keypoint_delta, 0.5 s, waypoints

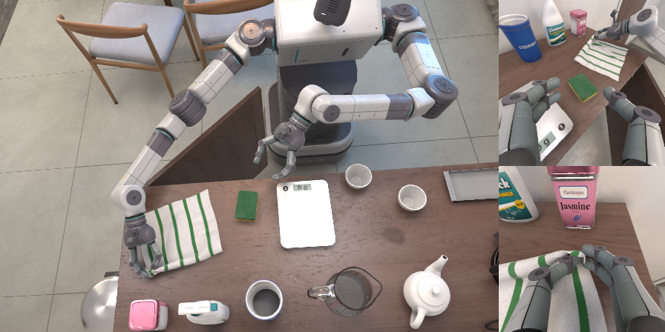R -405 1125 175, 17 51 -84, -98 0 -20, 0, tips 0 -9 145, 12 8 147, -12 8 146. L -29 987 448, -59 52 -61, -72 0 70, 63, tips 0 40 146, 12 -39 146, -12 -39 147. Camera 1971, -8 91 42, 100 8 0

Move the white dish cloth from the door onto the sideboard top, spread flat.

R509504480488492489453492493t500492500i500509500m500509500 L500500500497500503503500497t500500500i500500500m500500500
